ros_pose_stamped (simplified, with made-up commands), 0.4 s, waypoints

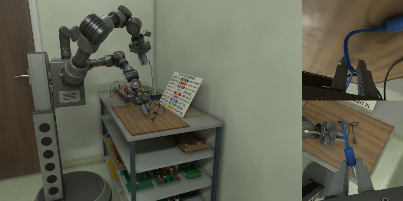R 456 -336 397, 33 27 -91, 62 -78 0, 14. L 524 -202 47, 21 -55 -81, 95 29 4, 16. Base. Camera 39 -1516 501, 35 90 -26, 93 -36 0
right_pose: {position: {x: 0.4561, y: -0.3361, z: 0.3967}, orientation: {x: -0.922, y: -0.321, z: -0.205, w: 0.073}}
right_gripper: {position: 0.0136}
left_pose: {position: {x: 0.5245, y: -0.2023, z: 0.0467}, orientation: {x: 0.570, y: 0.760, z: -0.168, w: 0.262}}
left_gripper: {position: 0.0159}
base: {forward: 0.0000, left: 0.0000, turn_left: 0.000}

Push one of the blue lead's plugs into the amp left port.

right_pose: {position: {x: 0.4562, y: -0.3361, z: 0.3969}, orientation: {x: -0.922, y: -0.321, z: -0.206, w: 0.073}}
right_gripper: {position: 0.0002}
left_pose: {position: {x: 0.5237, y: -0.2005, z: 0.0496}, orientation: {x: 0.570, y: 0.760, z: -0.168, w: 0.263}}
left_gripper: {position: 0.0216}
